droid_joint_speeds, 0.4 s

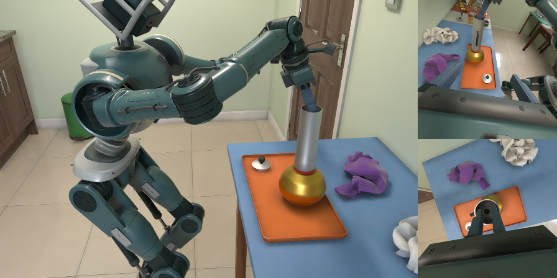R joints 107 26 -83 82 -93 91 46, 567 -98 302, 38 7 -92, 17 -99 0, 19. L joints 53 49 -18 96 -64 89 -41, 468 201 300, 9 -89 -45, -99 -11 1, 110. Torso joints 320. Base. Camera 483 -1000 672, -18 86 -47, 98 20 -2

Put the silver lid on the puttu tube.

[0.23, -0.09, 0.15, -0.03, 0.17, 0.22, 0.00, 0.83, 0.00, 0.00, 0.00, 0.00, 0.00, 0.00, 0.00, 0.00, 0.000, 0.000, 0.000, 0.000]
